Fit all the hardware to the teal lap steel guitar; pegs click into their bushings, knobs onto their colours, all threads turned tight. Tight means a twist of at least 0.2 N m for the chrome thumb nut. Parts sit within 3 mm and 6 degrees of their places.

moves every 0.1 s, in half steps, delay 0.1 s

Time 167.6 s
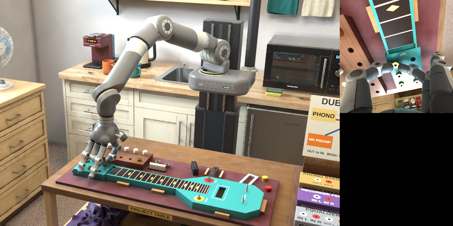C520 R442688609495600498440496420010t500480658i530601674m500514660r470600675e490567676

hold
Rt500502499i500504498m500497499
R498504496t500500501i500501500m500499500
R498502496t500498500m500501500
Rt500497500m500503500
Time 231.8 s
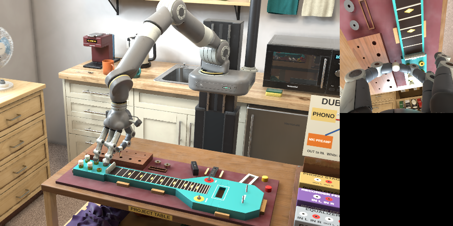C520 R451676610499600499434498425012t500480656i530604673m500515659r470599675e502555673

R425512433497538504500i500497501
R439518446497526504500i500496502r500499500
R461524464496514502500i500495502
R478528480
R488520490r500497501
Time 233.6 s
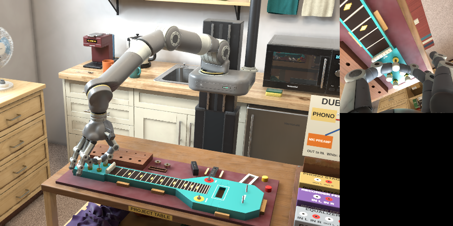C520 R438682598497600498420496440012t500480656i530594676m500515659r470594676e498576666

R495514496
R497510495
hold
hold
hold
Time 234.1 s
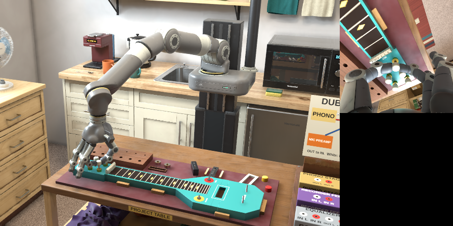C520 R437684598497600498420496440012t500480656i530594676m500515659r470594676e497577665

hold
R498512496
R498522496
R497528495
R497534495
R497530495
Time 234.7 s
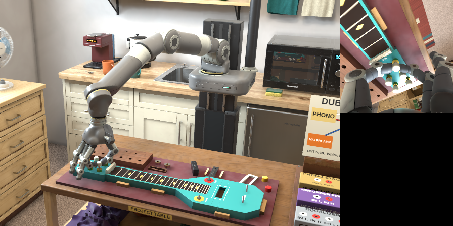C520 R437686598497600498420496440011t500481655i530594676m500515659r470594676e497579665

R499536498t500517493
R499542498
R499546498
hold
hold
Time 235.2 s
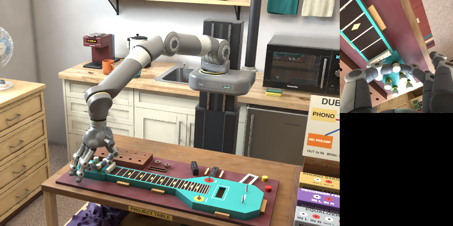C520 R437688598496600497420495440011t500481653i530594676m500515657r470594676e497580665

R498526496504500498500
R498516496
R498510496
R498506496
R498506496
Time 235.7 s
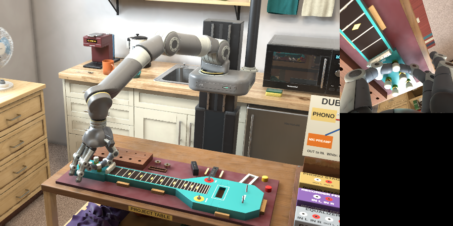C520 R438688598497600498420496440012t500480655i530594676m500515659r470594676e497580665

Rt500518491
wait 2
Rt500509496m500483491
R495506496t500500501m500499500
Rt500498500m500501500
R496502497t500498500m500502500
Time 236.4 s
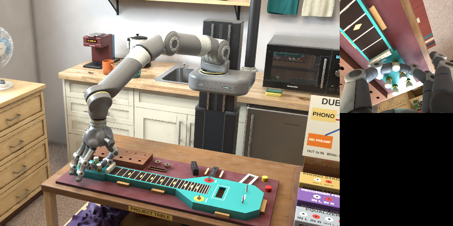C520 R438687598497600498420497440014t500479656i530594676m500516660r470594676e497580665

R498482496t500497499m500503499
R503462496t500494500i500509496m500507500r500509496
R533460494t500494501i500519490m500508500r500517491
R570476496500496500500t500497502i500520489m500505501r500517491e532404515
R599490496500490500500i500516489r500516489e544398516
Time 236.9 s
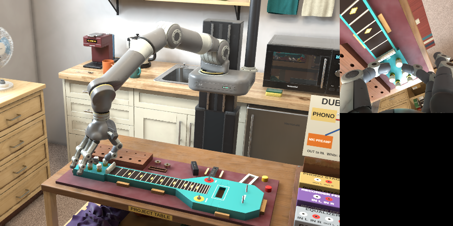C520 R445679598497600498420496440029t500473657i530611668m500525660r470609669e501568666

R615498497502486499500t500500501i500511491r500514490e555404515
R623502498502480499500i500505496r500511491e556416512
R623504498502476499500i500505496r500508494e555424515
R623504498502476499500
R623504498500476500500i500505496
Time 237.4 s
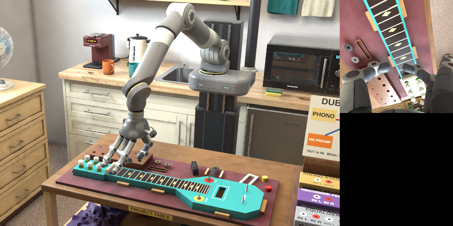C520 R475679598497600497432496427029t500473658i530619662m500525660r470624658e513553666

R621504499500476500500i500505496
R621504499502476499500r500502498
R622504496502474499500
R622504496502474499500
R623504498502476499500
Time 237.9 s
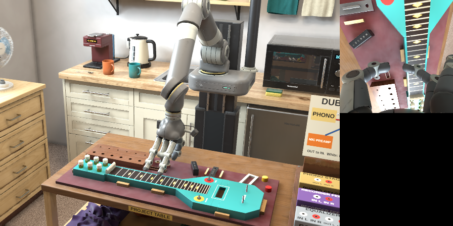C520 R513679599497600497453496412029t500473658i530624657m500525660r470623659e530542666

R623502498499476498500
R623502498499476498500
R620504497500476500500
R622506496500474500500
R623504498500474500500
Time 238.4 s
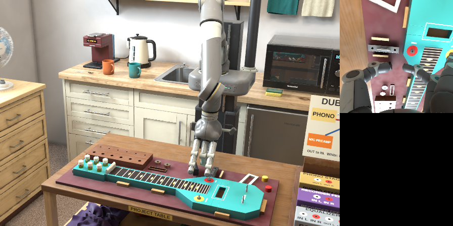C520 R547679599498600495476495403029t500473658i530624657m500525660r470623659e546538665

R621502499502476499500
R620502497502476499500
R622504496499476498500
R623504498499476498500
R614510498500480500500
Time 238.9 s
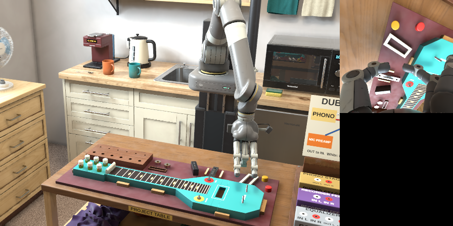C520 R581679599500600495499495400029t500473658i530624657m500525660r470623659e561539664

R600520498500486500500e549504500
R571536498500492500500
R541548497
R517546498
R504534498
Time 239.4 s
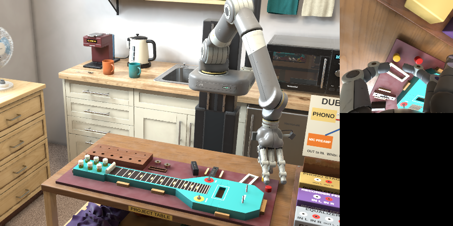C520 R598687599499600495506495400029t500473658i530625657m500525660r470623659e570545660

R498518496499500498500
hold
hold
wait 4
R502502499
hold
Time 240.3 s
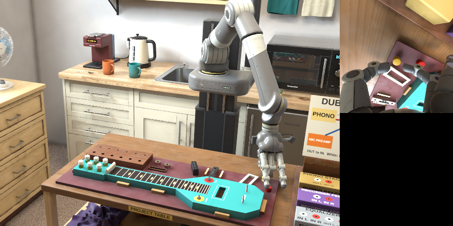C520 R598690599500600495506495400029t500473658i530625657m500525660r470623659e570547658

hold
R498504496
R498506496t500504500m500496500r500502498
R497518495t500505500m500495500
R496530493m500495500
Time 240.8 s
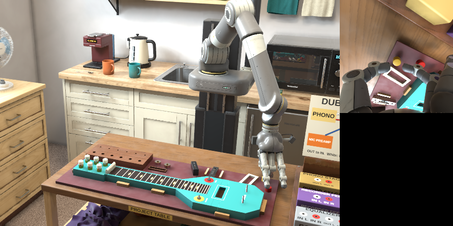C520 R598691599500600495506495400024t500475658i530625657m500522660r470622659e570548657

R498526492t500504500m500495500
R500516496m500495500
Rt500503500m500495500
Rt500499500m500499500
Rt500500499i500499501m500497498r500502498
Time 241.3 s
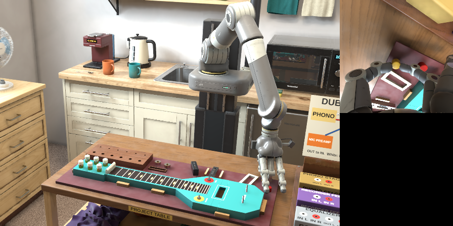C520 R598694599500600495506495400016t500478658i530625657m500518661r470622659e571550656

Rt500501498i500494505m500495497r500498502
Ri500493506r500494505
Rt500503499i500493506m500495498r500493505
R498502496i500492506r500494505
R498498496i500492506r500496503
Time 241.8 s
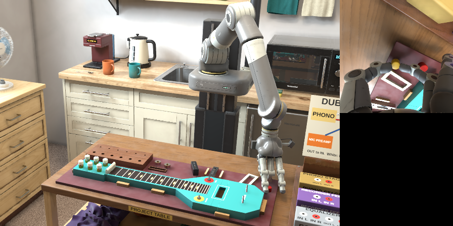C520 R598694599500600495506495400016t500478658i530617664m500517660r470612668e571550656

R498492496i500493505
R499474498i500493504
R495458496
R478444484i500496503
R459440467i500494503
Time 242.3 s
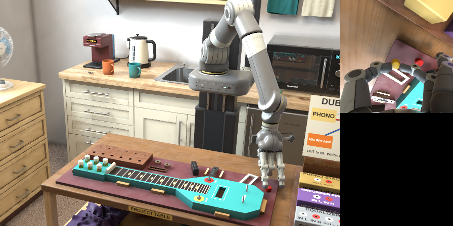C520 R596685598500600494506494400016t500478658i530607670m500517660r470610669e568545660

R431458448
R408486435i500499500
R398502428i500498501
R398504428
R398502428
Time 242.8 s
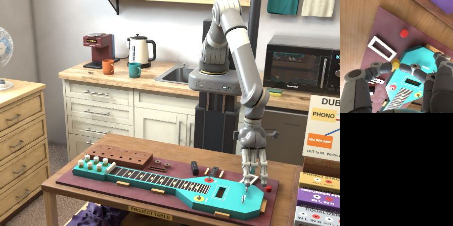C520 R573679581500600495506495400016t500478658i530601673m500517660r470610669e555549656

R397502427
R397504427
R398504428
R403504433
R411504435498502501500
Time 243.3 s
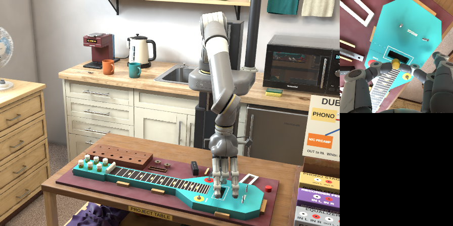C520 R545679563500600495506495400016t500478658i530600674m500517660r470610669e543564649

R423508443
R441512454
R461516468
R478520480
R492516488
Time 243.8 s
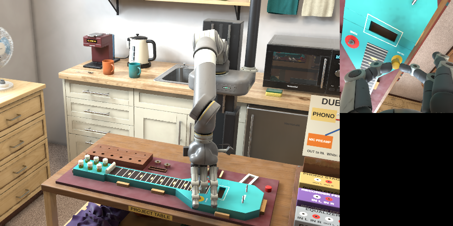C520 R531682553500600495505495400016t500478658i530600674m500517660r470610669e538578645

hold
R498502492
hold
R499504494
hold
hold
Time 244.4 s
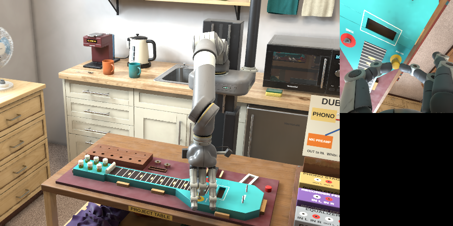C520 R531682553500600494505494400016t500478658i530600674m500517660r470610669e538579645

hold
hold
hold
R498506492
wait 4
R496506493504500498500
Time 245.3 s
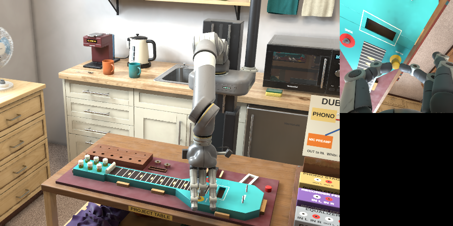C520 R531683552500600494505494400016t500478658i530600674m500517660r470610669e538579645

R495508491506500499500
R497510490
R498510492502500499500
R497512495
R497512495
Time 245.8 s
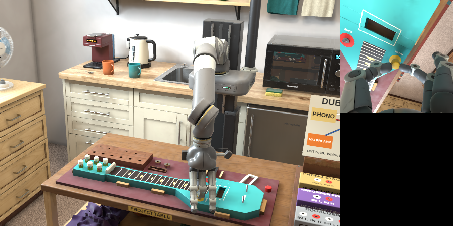C520 R531684552500600497505497400016t500478658i530600674m500517660r470610669e539584644

R498512492
R498510492
hold
hold
R499504494
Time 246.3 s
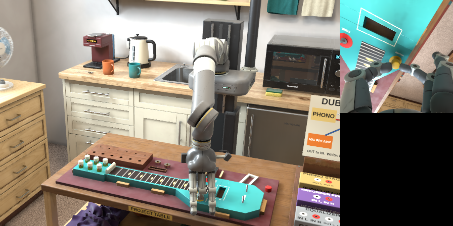C520 R531686552500600497505497400016t500478658i530600674m500517660r470610669e539585644

hold
R499504494501500502500t500504498i500502499m500494497
R499508494500500509500i500507496r500505496
R499512494500500513500i500511494r500507495
R501514493500500509500i500510493m500493497r500507494
R499520494t500505498i500507495m500492497r500507495
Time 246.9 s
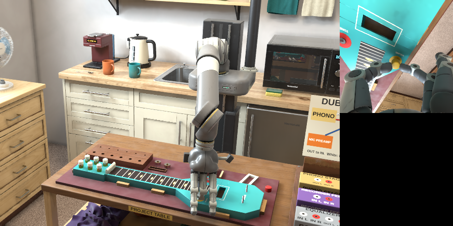C520 R531686552494600497505497400016t500478657i530610669m500517660r470614666e542584643

R497524495i500504497
R499530494t500506498m500491496
R499538494
R497542495503500501500t500507498m500489496
R499540494
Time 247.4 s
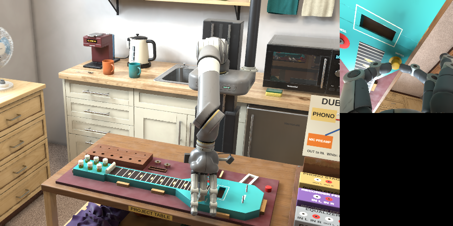C520 R531687552493600496505497400017t500477656i530614665m500517658r470616664e542585643

R499538494t500509498i500498501m500488496r500501499
R500528496
R500518496t500510498i500498502m500487495
R500510496
R499506494t500510497i500498501m500485494r500502498
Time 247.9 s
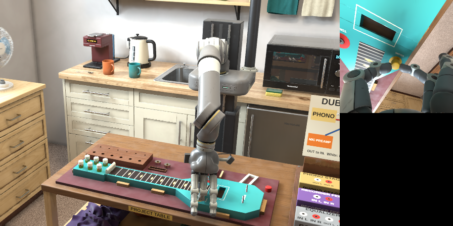C520 R531687552493600497505497400017t500477657i530612667m500517659r470614666e542584643

R499506494
Rt500511496m500483492r500502498
Rt500511495i500499501m500483491
Rt500512494i500498501m500482490r500504497
Rt500509496i500498501m500486493r500504497
R499508494t500503499i500500499m500495498r500502499
R499506494t500499500i500502499m500501500r500500501
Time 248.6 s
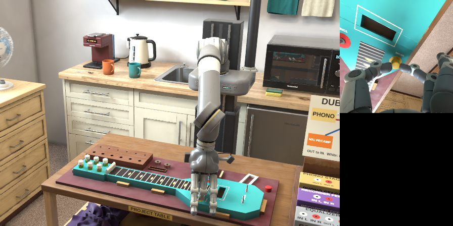C520 R531686552493600497505497400016t500478658i530608669m500517660r470611668e542584643

Rt500497500m500502500
R499504494t500496500m500504500
R499494494t500495500m500505500
R500482496i500507495m500507500r500507495
R518480504t500498500i500510492
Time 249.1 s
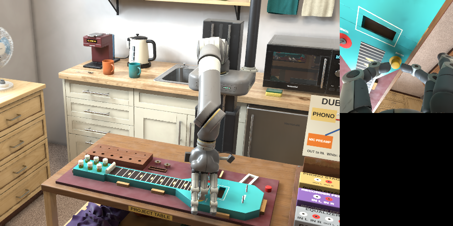C520 R531684552493600497505497400026t500473658i530611667m500522660r470612668e542582643

R540484513i500511492
R565490523499498498500i500508494r500505496
R586498532498496496500i500505496r500505496
R599502539498496496500r500505496e529414530
R606502540496496497500i500502498r500505496e532420531
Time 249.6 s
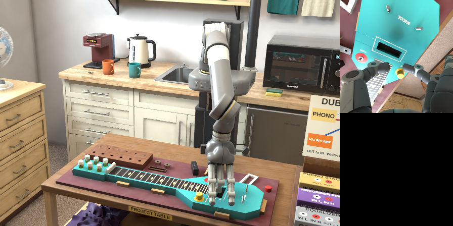C520 R550681561495600495507496400030t500472658i530623658m500525660r470619662e548566647

R607504542495496496500r500505495e538426530
R608504544497496495500r500504496e541436528
R608504544498496496500r500504496
R604504541498496496500r500503497
R599506539497496495500
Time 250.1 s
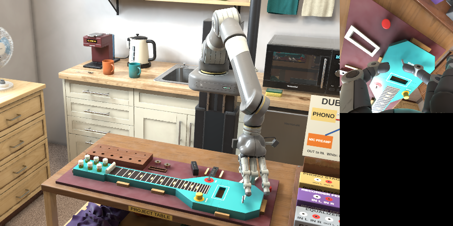C520 R580681573498600491511491401030t500472658i530625657m500525660r470620661e560555653

R590510535497496495500
R570526527r500503497
R549538517r500503497
R524540508r500506495
R506532499r500507494
